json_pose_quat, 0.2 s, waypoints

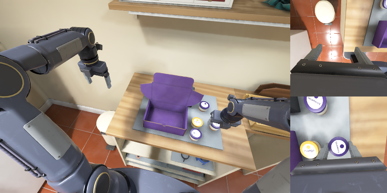R 466 -258 58, 26 0 -97, 0 -100 0, 56. L 448 348 227, 1 -1 -100, -7 -100 1, 98. Base. Camera 49 19 662, 64 16 -75, 24 -97 0
{"right": {"position": [0.466, -0.258, 0.058], "rotation": [0.001, 0.992, -0.001, 0.129], "gripper": 0.056}, "left": {"position": [0.448, 0.348, 0.227], "rotation": [0.004, 0.999, -0.037, 0.005], "gripper": 0.098}, "base": [0.000, 0.000, 0.000]}

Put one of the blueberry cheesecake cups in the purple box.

{"right": {"position": [0.467, -0.253, 0.089], "rotation": [0.000, 0.992, -0.002, 0.130], "gripper": 0.053}, "left": {"position": [0.462, 0.306, 0.227], "rotation": [0.017, 0.991, -0.132, 0.022], "gripper": 0.070}}
